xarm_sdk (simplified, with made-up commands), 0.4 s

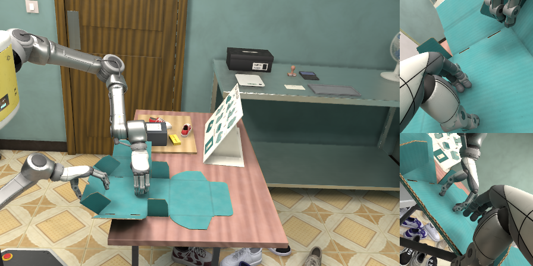R 414 -63 59, 48 -1 -88, 82 37 44, 77, tips 11 2 133, 25 95 136, 6 95 135, -11 96 132. L 564 29 19, 0 0 -100, -25 97 0, 50, tips 13 -18 135, 25 -83 136, 7 -84 135, -11 -84 131. Base. Camera 666 -1244 922, 9 89 -45, 99 -6 8
right.set_servo_cartesian([414.1, -63.1, 59.4, 153.3, 10.4, 109.0])
right.set_gripper_position(630)
right.move_thumb(10.7, 2.1, 133.4)
right.move_index(25.0, 95.1, 135.5)
right.move_middle(6.4, 95.2, 135.0)
right.move_ring(-11.2, 95.7, 131.6)
left.set_servo_cartesian([564.2, 29.0, 19.0, -179.9, 0.0, -165.8])
left.set_gripper_position(407)
left.move_thumb(13.1, -17.8, 134.6)
left.move_index(25.0, -83.2, 135.8)
left.move_middle(6.9, -84.0, 135.5)
left.move_ring(-11.2, -84.1, 131.3)
base.move(0.0, 0.0, 0.0)

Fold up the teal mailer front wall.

right.set_servo_cartesian([456.5, -60.5, 76.2, 169.3, 4.2, 109.4])
right.set_gripper_position(672)
right.move_thumb(10.4, 2.0, 134.4)
right.move_index(25.0, 99.7, 135.6)
right.move_middle(6.5, 99.6, 135.0)
right.move_ring(-11.3, 100.3, 131.6)
left.set_servo_cartesian([562.9, 29.6, 10.4, -179.9, -0.2, -165.9])
left.set_gripper_position(399)
left.move_thumb(13.1, -20.5, 133.6)
left.move_index(25.8, -86.3, 136.3)
left.move_middle(6.0, -84.1, 135.6)
left.move_ring(-11.2, -83.9, 131.3)
base.move(-0.2, 0.0, 0.0)
